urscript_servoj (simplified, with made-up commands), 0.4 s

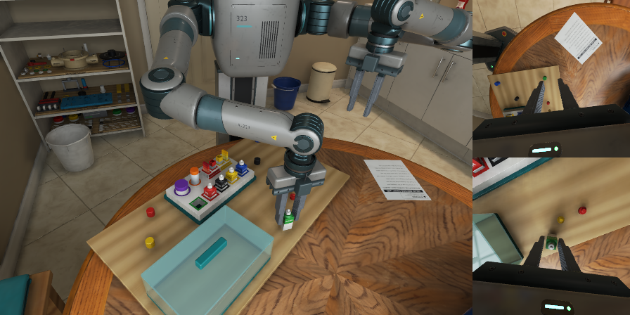R joints 79 13 -87 76 80 -88 54, 673 -21 811, 0 0 -100, -14 99 0, 36. L joints 92 48 -75 125 101 -103 28, 481 226 1010, 0 0 -100, 77 64 0, 36. Torso joints 655. Camera 1129 -252 1382, -78 15 -61, 17 99 3
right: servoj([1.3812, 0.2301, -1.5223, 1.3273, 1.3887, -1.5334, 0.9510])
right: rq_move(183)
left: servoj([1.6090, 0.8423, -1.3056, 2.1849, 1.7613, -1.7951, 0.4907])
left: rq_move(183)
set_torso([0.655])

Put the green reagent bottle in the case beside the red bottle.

right: servoj([1.3898, 0.2620, -1.5101, 1.3730, 1.3949, -1.5451, 1.0061])
right: rq_move(225)
left: servoj([1.6092, 0.8418, -1.3056, 2.1851, 1.7615, -1.7953, 0.4915])
